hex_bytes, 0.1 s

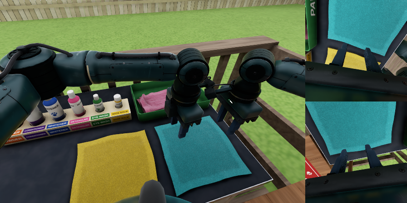R 231 369 300, 0 100 1, -25 -1 97, 44. L 77 359 282, -1 100 3, 33 3 -94, 42. Base. Head 0 42. Camera 480, 0 67 74, 100 0 0

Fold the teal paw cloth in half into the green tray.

80080080080080080099881084080A7DE7E984A9DC800800800800800
